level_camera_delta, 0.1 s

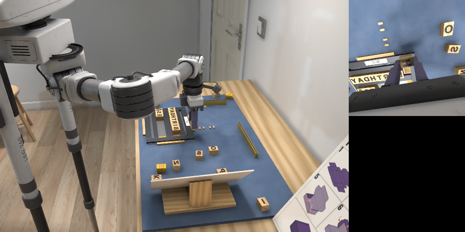R 53 597 981, 1 100 0, 19 0 -98, 29. Base. Camera 677, -1 50 86, 100 3 0

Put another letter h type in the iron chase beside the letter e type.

R468500527499454501494 B500500500
